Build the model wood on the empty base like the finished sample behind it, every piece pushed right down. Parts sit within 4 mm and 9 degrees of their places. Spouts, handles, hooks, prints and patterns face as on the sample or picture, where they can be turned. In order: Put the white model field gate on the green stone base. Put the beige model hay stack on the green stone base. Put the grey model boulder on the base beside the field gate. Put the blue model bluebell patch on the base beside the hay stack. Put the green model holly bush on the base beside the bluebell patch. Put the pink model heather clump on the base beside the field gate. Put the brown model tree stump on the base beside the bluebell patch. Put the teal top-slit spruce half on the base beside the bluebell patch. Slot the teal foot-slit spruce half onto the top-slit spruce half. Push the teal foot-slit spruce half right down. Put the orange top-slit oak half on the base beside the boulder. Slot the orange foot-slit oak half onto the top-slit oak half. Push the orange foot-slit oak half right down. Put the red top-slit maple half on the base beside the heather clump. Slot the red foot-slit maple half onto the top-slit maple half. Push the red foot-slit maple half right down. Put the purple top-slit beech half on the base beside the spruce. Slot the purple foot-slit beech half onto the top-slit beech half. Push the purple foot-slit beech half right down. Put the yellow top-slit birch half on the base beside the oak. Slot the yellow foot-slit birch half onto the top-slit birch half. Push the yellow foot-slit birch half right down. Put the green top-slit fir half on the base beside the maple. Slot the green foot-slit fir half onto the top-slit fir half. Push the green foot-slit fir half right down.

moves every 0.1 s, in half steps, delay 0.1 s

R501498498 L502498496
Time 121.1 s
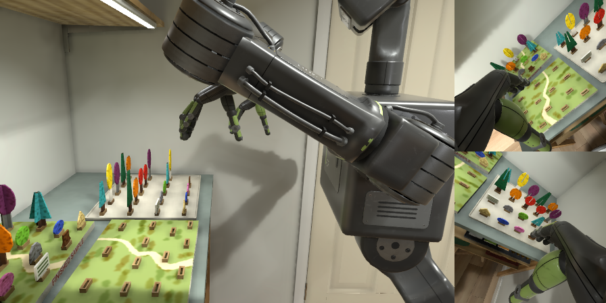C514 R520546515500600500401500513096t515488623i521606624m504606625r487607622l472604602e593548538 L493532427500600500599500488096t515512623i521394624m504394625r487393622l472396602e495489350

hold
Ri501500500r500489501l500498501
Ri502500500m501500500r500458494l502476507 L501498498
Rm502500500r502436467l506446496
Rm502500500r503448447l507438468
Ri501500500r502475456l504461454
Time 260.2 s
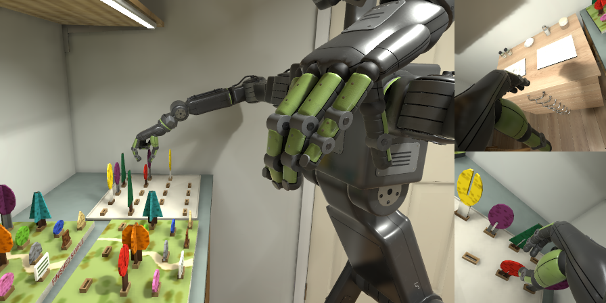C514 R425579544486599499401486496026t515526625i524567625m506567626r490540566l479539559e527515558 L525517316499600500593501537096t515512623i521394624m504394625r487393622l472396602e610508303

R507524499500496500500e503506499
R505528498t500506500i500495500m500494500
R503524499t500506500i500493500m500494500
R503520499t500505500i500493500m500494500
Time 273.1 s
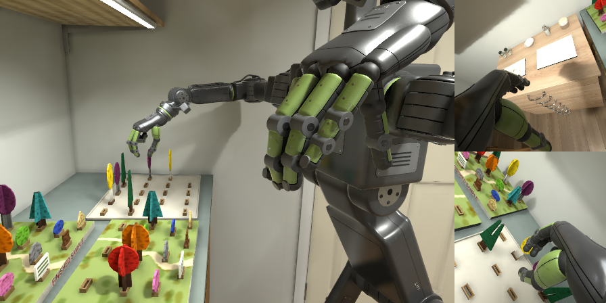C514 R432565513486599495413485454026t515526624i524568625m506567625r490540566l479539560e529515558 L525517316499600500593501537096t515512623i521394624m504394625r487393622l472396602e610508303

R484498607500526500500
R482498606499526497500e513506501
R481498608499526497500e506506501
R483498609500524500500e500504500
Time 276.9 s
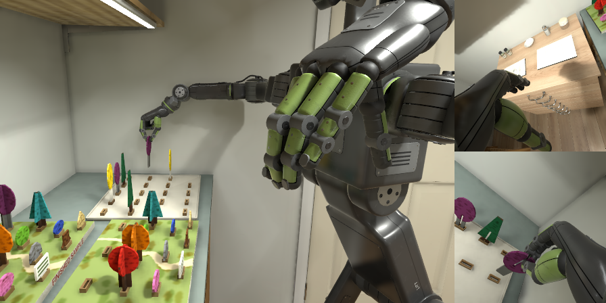C514 R425559563486599499401486495000t516539623i522552624m506550625r490540562l479539556e530515558 L525517317499600500593501537096t515512623i521394624m504394625r487393622l472396602e610508303

R504402444t505536480i497481490r500500497l500500498e498502499
R505412432r500500497l500500498
R504424418
R507436408t504536479r500501497l500501498
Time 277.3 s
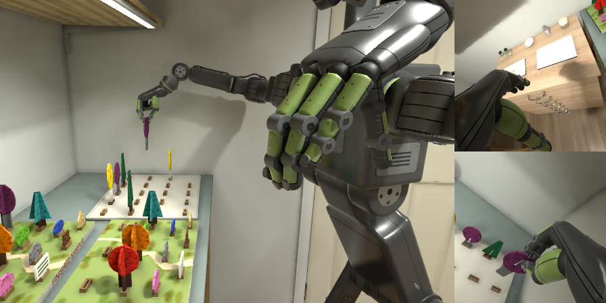C514 R426541550486599499401486495000t516539623i524552624m506550625r490540559l479540554e529515558 L525517316499600500593501537096t515512623i521394624m504394625r487393622l472396602e610508303

R507450400
R509462394
R508474391i495482491r499501499l500501499
R508480391499502497500
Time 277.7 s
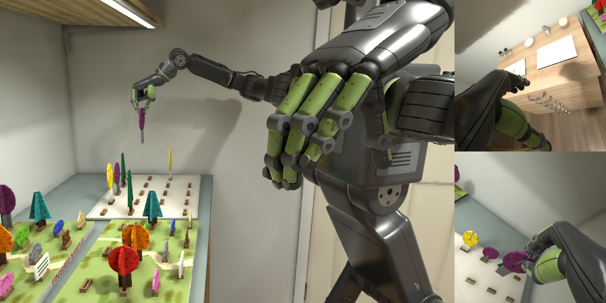C514 R427532528486599499401486495000t516539623i524552624m506550625r490541557l479541552e524513557 L525517316499600500593501537096t515512623i521394624m504394625r487393622l472396602e610508303

R509486390
R509494390r500502499l500501499
R509500390500500500500
R509502390
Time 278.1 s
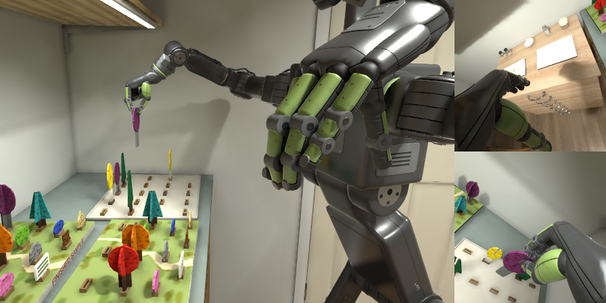C514 R428531504487599499401487496000t516539623i524552625m506550625r490543556l478542551e513510553 L525517316499600500593501537096t515512623i521394624m504394625r487393622l472396602e610508303

R508506391
R508512391e436484462
R507520393e436482457
R508526396500502500500e433482449
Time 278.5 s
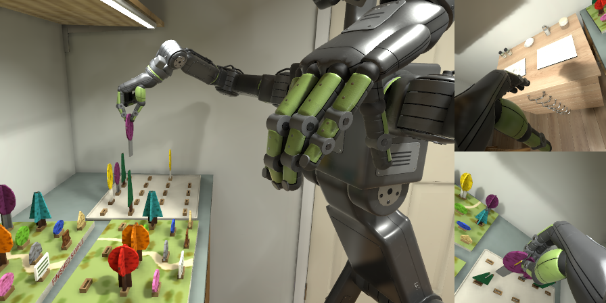C514 R429534480487599499401487496000t516539623i524552625m506550625r490543556l478542551e500507545 L525517316499600500593501537096t515512623i521394624m504394625r487393622l472396602e610507303

R509538399
R509548403
R508564416
R508578431t503535480i495481490
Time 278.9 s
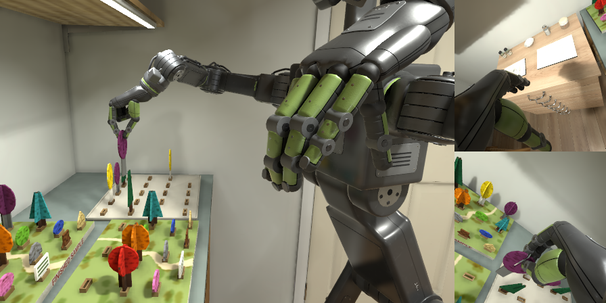C514 R430545459487599500401487497000t516539623i524552625m506550625r490543556l478542551e486507533 L525517316499600500593501537096t515512623i521394624m504394625r487393622l472396602e610508303

R506588450498500499500
R504590467
R503574484
R504552495e493512490
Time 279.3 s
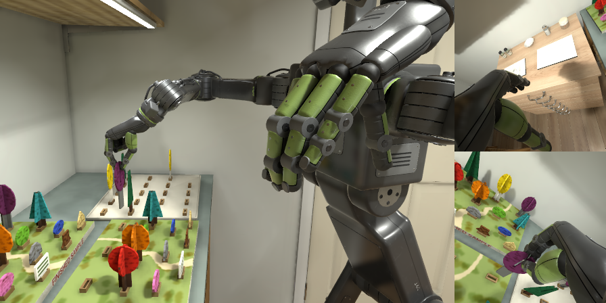C514 R431563451487599499401487497000t516539623i523552625m506550625r490543556l478542551e481513527 L525517316499600500593501537096t515512623i521394624m504394625r487393622l472396602e610508303

R502526501e498506495
Re499502497
hold
hold
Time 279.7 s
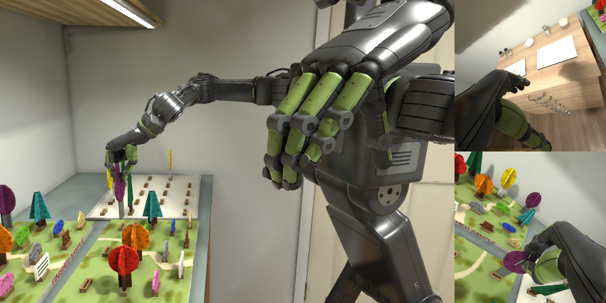C514 R431567451487599499401487497000t516539623i523552625m506550625r490543556l478542551e481514526 L525517316499600500593501537096t515512623i521394624m504394625r487393622l472396602e610508303

hold
hold
R503496503
hold
R503498503
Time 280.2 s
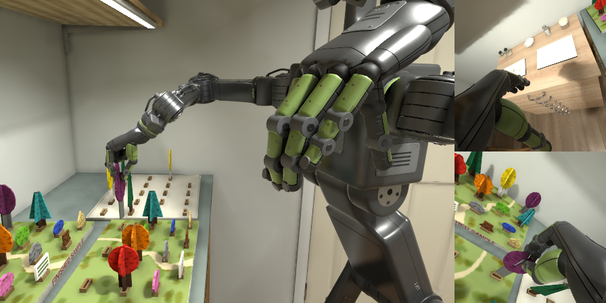C514 R431566451487599499401487497000t516539623i523552625m506550625r490543556l478542551e481514527 L525517316499600500593501537096t515512623i521394624m504394625r487393622l472396602e610508303

hold
R501498503500502500500
hold
R502502501499494502500
R501512503500482504500
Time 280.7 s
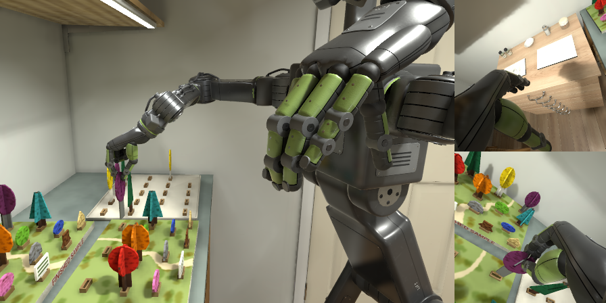C514 R431566451487599499401487498000t516539623i523552625m506550625r490543556l478542551e481514527 L525517316499600500593501537096t515512623i521394624m504394625r487393622l472396602e610508303

R502518505500480504500
R502518505
R502514501t502535480
R502510501
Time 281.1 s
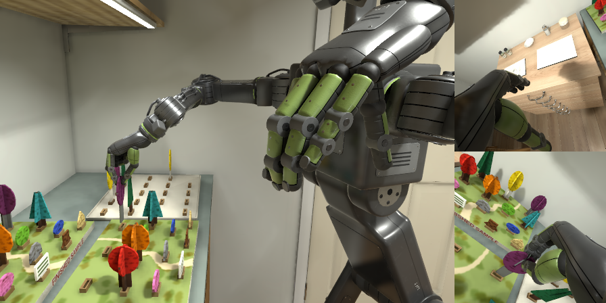C514 R431570452485599498402485487000t515539623i523552625m506550625r490543556l478542551e483515529 L525517316499600500593501537096t515512623i521394624m504394625r487393622l472396602e610508303

R502508501
R502508501
R502510501
R502514501
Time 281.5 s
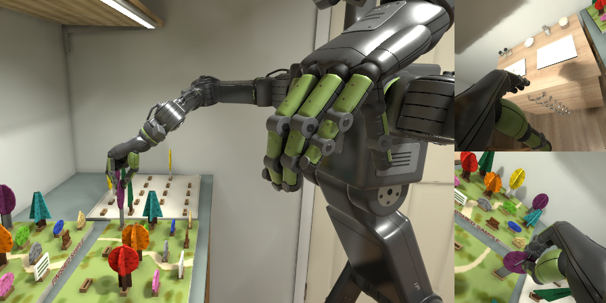C514 R431572451485599498402485488000t515539623i523552625m506550625r490543556l478542551e483516529 L525517316499600500593501537096t515512623i521394624m504394625r487393622l472396602e610508303

R502516501
R504522502
R505524504
hold
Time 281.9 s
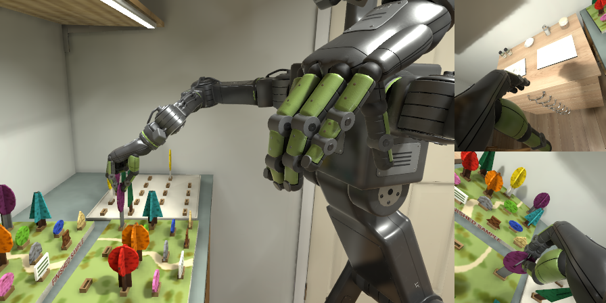C514 R431575451484599498402484488000t515539623i523552625m506551625r490543556l478542551e483517529 L525517316499600500593501537096t515512623i521394624m504394625r487393622l472396602e610508303

hold
hold
R501508503t501527487i497485493m499485491
R501500503t500510497i499495498m500495498
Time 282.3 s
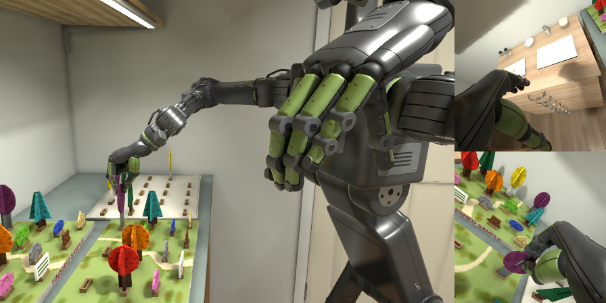C514 R431575451484599498402484488000t515539623i523552625m506551625r490543556l478542551e483517529 L525517316499600500593501537096t515512623i521394624m504394625r487393622l472396602e610508303

R499498502t500499500i500501500m500501500
R501494503t500497500i500503500m500503500
R504476502t500496500i500505500m500505500
R502456505t500488500i501514500m500516500r500498504l501498503
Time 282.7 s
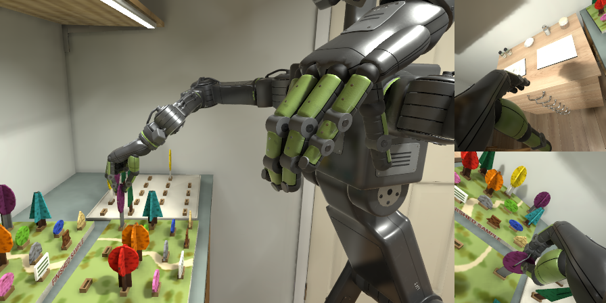C514 R431573451485599498402485488004t515535623i523555625m506554625r490543556l478542551e483517529 L525517316499600500593501537096t515512623i521394624m504394625r487393622l472396602e610508303

R497442516i500512500r500499503l501497504e510474516
R488442536t500493501m500510500r500498507l500499504e520474524
R477458564500502500500t500499501i500503501r500500504l500499502e534482540
R469478591r500500504l500500502e551492552
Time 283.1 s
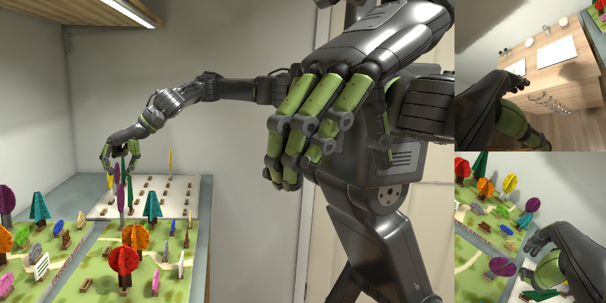C514 R428562459485599498402485488027t515526624i523567625m506567625r490541562l478540555e487512535 L525517316499600500593501537096t515512623i521394624m504394625r487393622l472396602e610508303

R464488607500504500500t500501500r500500502
R463494609r500500502l500500502
R462500606500504500500r500500502
R462498606500504500500r500500502l500500502
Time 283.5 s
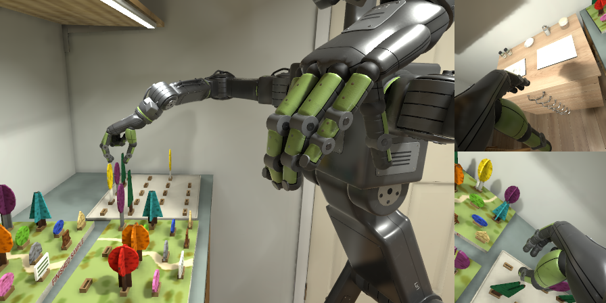C514 R420561481485599499402485491026t515527624i524568626m506567625r490541564l478540557e499512545 L525517316499600500593501537096t515512623i521394624m504394625r487393622l472396602e610508303

R462498606500504500500r500499501
R464498607500504500500r500499501
R464502607500504500500l501500501
R463508604
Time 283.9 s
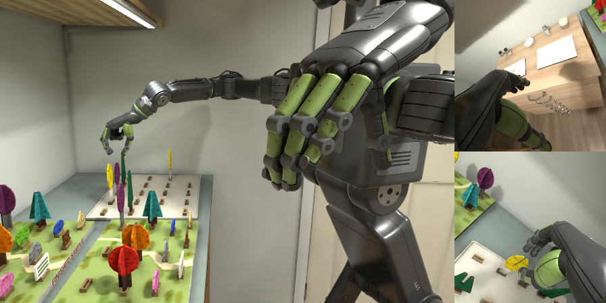C514 R412562504486599499401486493026t515527624i524568626m506567625r490540566l478540559e506512550 L525517316499600500593501537096t515512623i521394624m504394625r487393622l472396602e610508303

R466522597500504500500
R470536585l500499501
R481542555
R493540525
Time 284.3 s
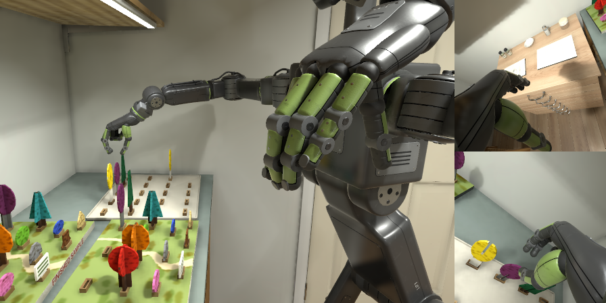C514 R406569522487599499401486495026t515527624i524568626m506567625r490540566l479539560e507513550 L525517316499600500593501537096t515512623i521394624m504394625r487393622l472396602e610508303

R499524506
hold
R503498499
hold
R503500499t500505500i500494500m500495500
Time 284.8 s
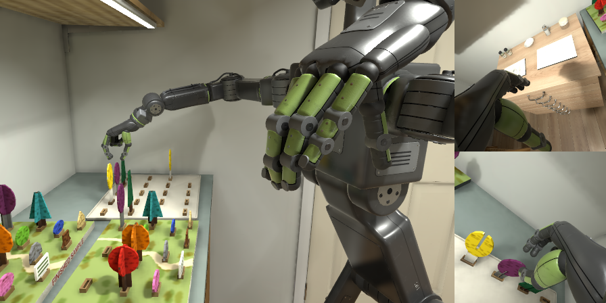C514 R406572523486599499401486495026t515527624i524568626m506567625r490540566l478539560e507513550 L525517316499600500593501537096t515512623i521394624m504394625r487393622l472396602e610508303

R503508497
R504520495i500493499
R504526495t500504500i500493499m500495500
R501524498t500504500i500494500m500495500
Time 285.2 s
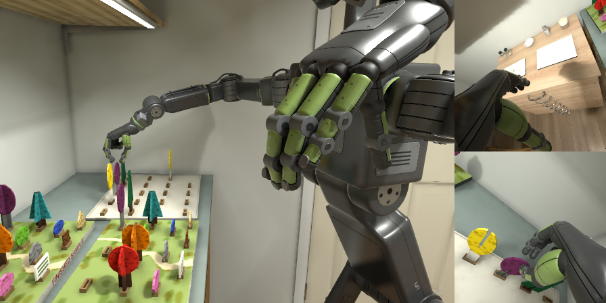C514 R406576522486599499401486495014t515532624i524560625m506562625r490540566l478539560e506514549 L525517316499600500593501537096t515512623i521394624m504394625r487393622l472396602e610508303

R502516501t500504500m500495500
R502510501t500504500i500495500m500495500
R502504501t500504500i500494500m500495500
R503500499t500504500m500495500
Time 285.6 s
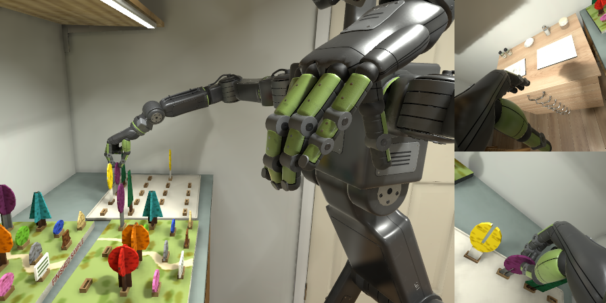C514 R406579522486599499401486495003t515536624i524554626m506555625r490540566l478539560e505514549 L525517316499600500593501537096t515512623i521394624m504394625r487393622l472396602e610508303

R503498499i500499500m500495500
Rt501515494i498492496m500494496r500500499l501501499
Rt503530485i496485492m499488492r500500497l501500497
R502496501t506540476i494479489m498483488
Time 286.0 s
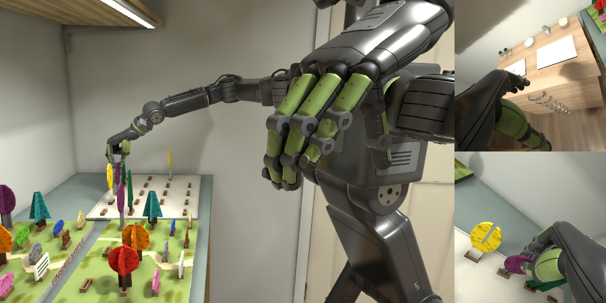C514 R406579522486599499401486495000t515539624i525552625m506553625r490540565l479539559e505514549 L525517316499600500593501537096t515512623i521394624m504394625r487393622l472396602e610508303

R503480499r500500497l501500497
R503458499499498502500t505538478m498482489r500500497l501500497
R503432497500486500500t505537478i493478489r500500497
R505414494500474500500r500500497l500500498
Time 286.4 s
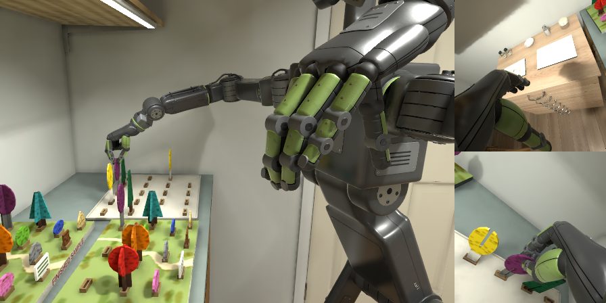C514 R406572522486599499401486491000t515540623i524552625m507553624r490540561l480539555e507513550 L525517316499600500593501537096t515512623i521394624m504394625r487393622l472396602e610508303

R507406485500466500500r500500497l500500498
R509408480500464500500
R511414472500462500500t506537478r500501498l500501498
R514422465500462500500
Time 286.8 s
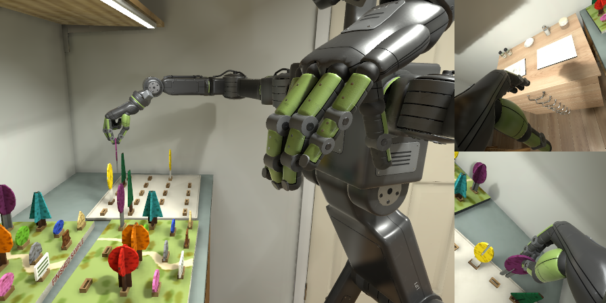C514 R407553518487599495407486466000t515540623i524552626m507553624r491540558l479539553e508511550 L525517316499600500593501537096t515512623i521394624m504394625r487393622l472396602e610508303

R516432455500462500500
R520442447500462500500r499501499l500501499
R522452442500462500500
R524460438500464500500e481488489 Le500502500
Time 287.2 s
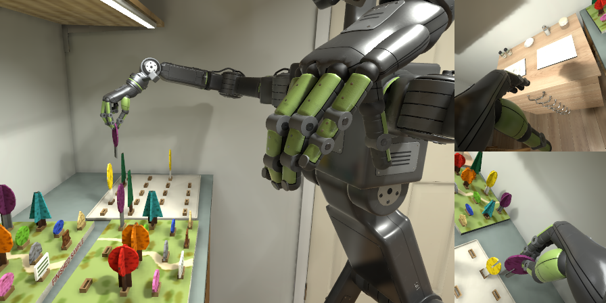C514 R411541507489599492420486442000t515540623i524552626m507553624r490541557l479541552e504510548 L525517316499600500593501537096t515512623i521394624m504394625r487393622l472396602e610508303

R526468435500464500500r500501499l500501499e480486486
R526476433500464500500
R527486431501462498500
R528490429501462498500r500502499
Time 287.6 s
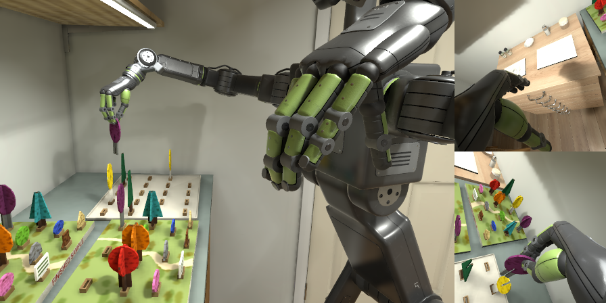C514 R416536492492599490439487422000t515540623i524552626m507553624r490542556l478542551e500508545 L525517316499600500593501537096t515512623i521394624m504394625r487393622l472396602e610508303

R526494428498464499500
R527498427498464499500
R528498425500464500500
R530498426500464500500
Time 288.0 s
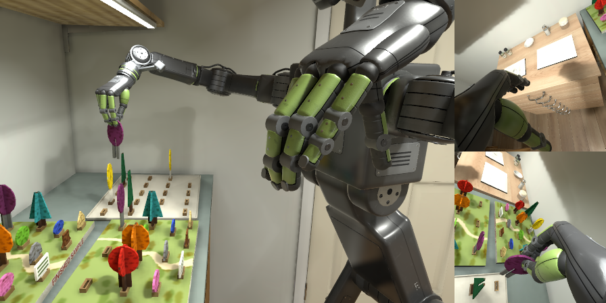C514 R421535476495599488462487408000t515540623i524552626m507553624r490543556l478542551e493508540 L525517316499600500593501537096t515512623i521394624m504394625r487393622l472396602e610508303

R531498422498462499500e465490466
R530498419498462499500
R529500417500464500500
R530506419500468500500
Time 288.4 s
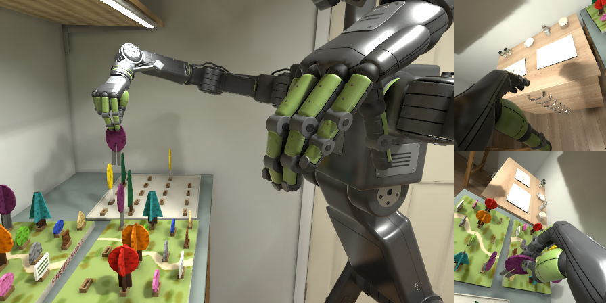C514 R428536459499599487489487402000t515540623i524552626m507553624r490543556l478542551e486506533 L525517316499600500593501537096t515512623i521394624m504394625r487393622l472396602e610508303

R523518440500476500500
R515524467498484499500
R508516488498492499500
R503504499
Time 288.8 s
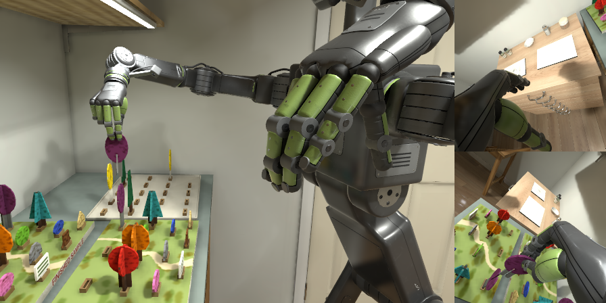C514 R431540450502599487502487401000t515540623i524552626m507553624r490543556l478542551e482508528 L525517316499600500593501537096t515512623i521394624m504394625r487393622l472396602e610508303

hold
hold
R505504504499506497500
R506508505500512496500
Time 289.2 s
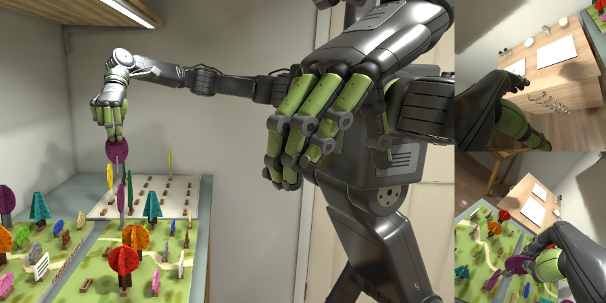C514 R431540450502599486500486401000t515540623i524552626m507553624r490543556l478542551e482508528 L525517316499600500593501537096t515512623i521394624m504394625r487393622l472396602e610508303

R506512505
R505512503
R502514501
R502516501t507537478i493478488
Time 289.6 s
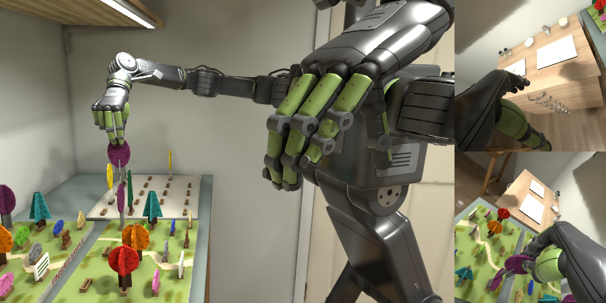C514 R432543450503599487496487401000t515540623i524552626m507553624r490543556l478542551e483509530 L525517316499600500593501537096t515512623i521394624m504394625r487393622l472396602e610508303

R502520501
R502524501
R502532501
R503542503
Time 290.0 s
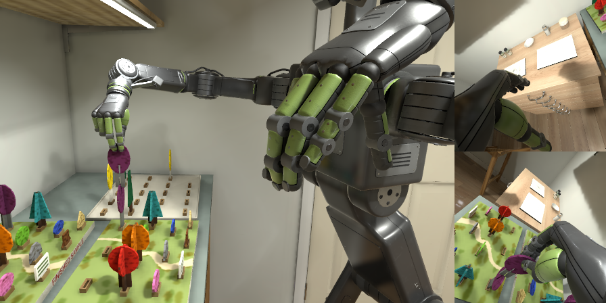C514 R432548450502599486496486401000t516540623i524552625m507553624r490543556l478542551e483511530 L525517316499600500593501537096t515512623i521394624m504394625r487393622l472396602e610508303

R501550503
R501552503
R501552503
R500550504
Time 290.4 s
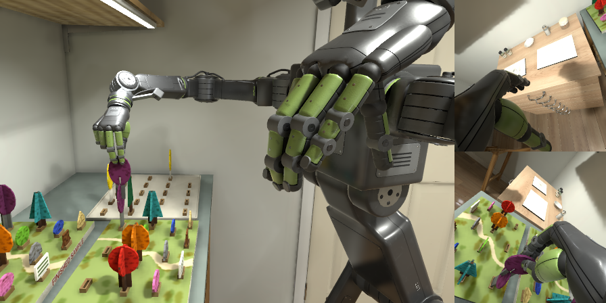C514 R432557450503599486496486401000t516540623i524552625m507553624r490543556l478542551e483514530 L525517316499600500593501537096t515512623i521394624m504394625r487393622l472396602e610508303

R501550503e502512501
R501550503e502506501
R501540503500500500500e502508501
R503526503
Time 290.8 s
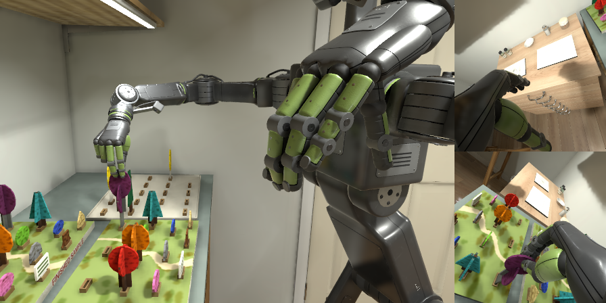C514 R431565450502599486496486401000t516540623i524552625m507553624r490543556l478542551e483516530 L525517316499600500593501537096t515512623i521394624m504394625r487393622l472396602e610508303

R503516503
hold
hold
hold
R502502501t503520491i496488495m498490495
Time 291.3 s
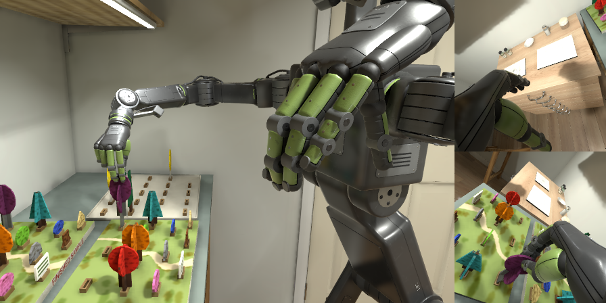C514 R431567450502599486496486401000t516540623i524552625m507553624r490543556l478542551e483516530 L525517316499600500593501537096t515512623i521394624m504394625r487393622l472396602e610508303

R501498503t500501500i500499500m500499500
Rt500498500i500502500m500502500
R503494503t500496500i500504500m501504500
R504484502t500490499i501512499m500511499r500499502l500499501
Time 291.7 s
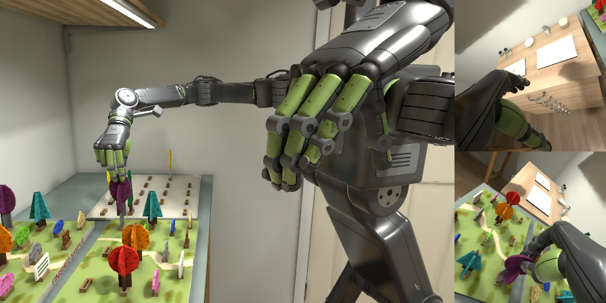C514 R431566450503599487496487401003t516537624i525555626m507555625r490543556l478542551e483516530 L525517316499600500593501537096t515512623i521394624m504394625r487393622l472396602e610508303

R501472503t500486500i500516499m500514500r500496504l501497503
R500468509500502509500t500491501i499511500m499510501r500499505l501498505
R499472517500502515500r500499503
R498484523499502517500i499500500r500501505l500500502
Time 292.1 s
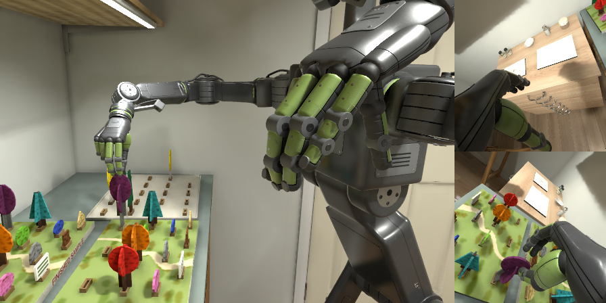C514 R431561452497599487496486401028t516525624i524568626m506568625r490541560l479539555e485515532 L525517316499600500593501537096t515512623i521394624m504394625r487393622l472396602e610508303

R495494524500502515500t499501500i500499500l500500503
R497500516499502511500
Rr500500502l500500503
R502498501
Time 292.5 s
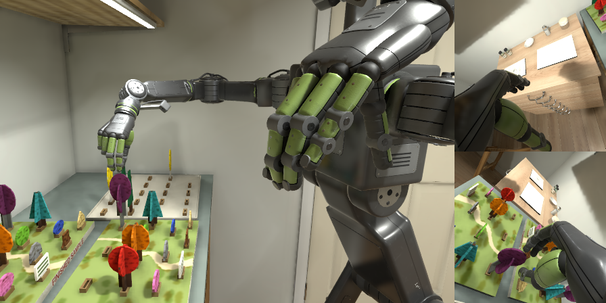C514 R430560455489598486496486401026t515526624i524568626m506568625r490541564l478539558e488515535 L525517316499600500593501537096t515512623i521394624m504394625r487393622l472396602e610508303

Rr500499501
Rr500499501l501500501
hold
R501500503
R503506503
R503514503
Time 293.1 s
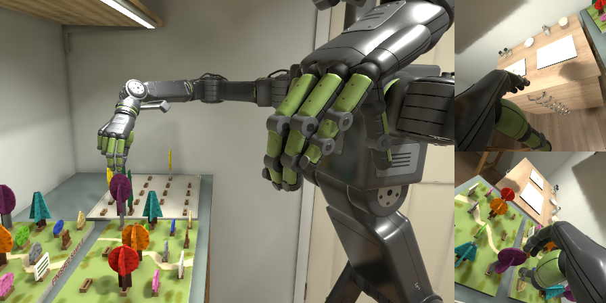C514 R430561455489598486496486401026t515526624i524568626m506568626r490540566l479539560e488515536 L525517316499600500593501537096t515512623i521394624m504394625r487393622l472396602e610508303

R502522501
R502526501
R504532502503500499500
R501534503
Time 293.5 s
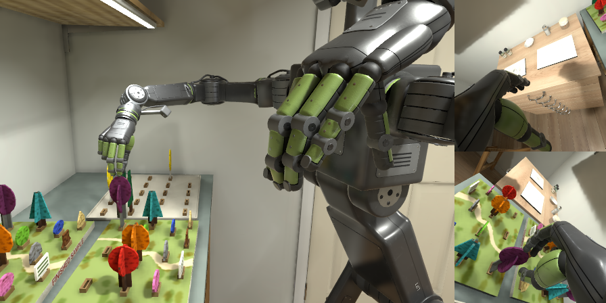C514 R430565455489598486496485401026t515526624i524567625m506568625r490540566l479539560e488516535 L525517316499600500593501537096t515512623i521394624m504394625r487393622l472396602e610508303

R501536503
R503530503
R504518502
hold
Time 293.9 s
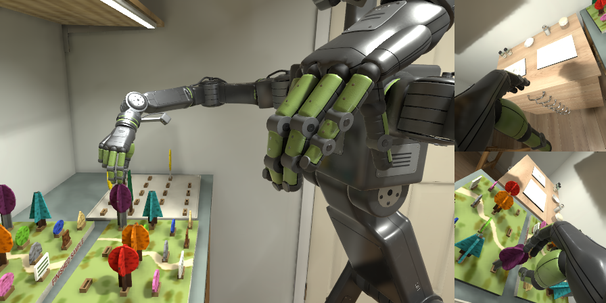C514 R430569455489598486496485401026t515526624i524567625m506568626r490540566l479539560e488517535 L525517316499600500593501537096t515512623i521394624m504394625r487393622l472396602e610508303

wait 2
R501504503
R500494504
R498480508500506500500
R495466515500512500500
